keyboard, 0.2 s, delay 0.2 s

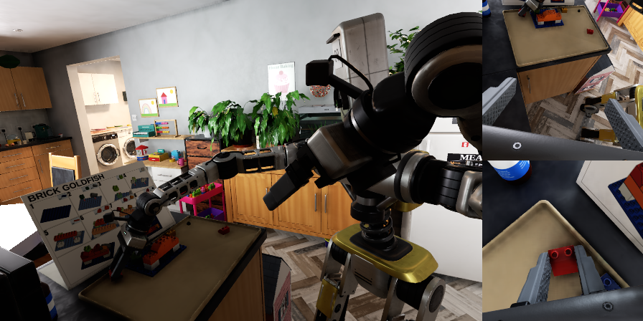R -399 466 644, -49 80 -33, -56 0 83, 30. L 81 131 338, -40 68 62, 83 -3 56, 110. Base. Camera 1413, -2 25 97, 100 7 0

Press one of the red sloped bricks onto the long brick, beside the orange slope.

R> d20 r20 w8 q7 x30
